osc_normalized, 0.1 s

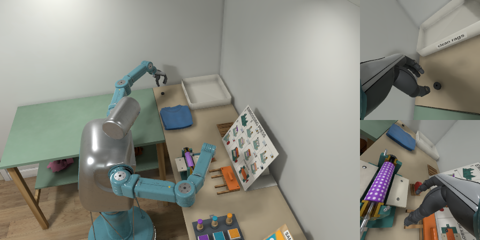R 587 -48 91, -1 1 -100, 45 89 1, 79, tips 15 -7 125, 24 72 126, 6 102 125. L 460 784 98, 0 0 -100, -87 -49 0, 39, tips 15 -20 125, 24 -74 126, 6 -74 126. Base. Camera 218 -1194 1423, 14 75 -65, 98 -21 -3

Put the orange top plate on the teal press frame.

[0.043, -0.035, 0.001, 0.003, 0.003, -0.112, -0.54, 0.000, 0.000, 0.000, 0.000, -0.026, 0.002, 0.000, -0.012, 0.000, 0.000, 0.000, 0.000, 0.000, 0.000, 0.000, 0.17, 0.000, 0.000, 0.000, 0.000, 0.000, 0.000, 0.000, 0.000, 0.000, 0.000, 0.000, 0.000]
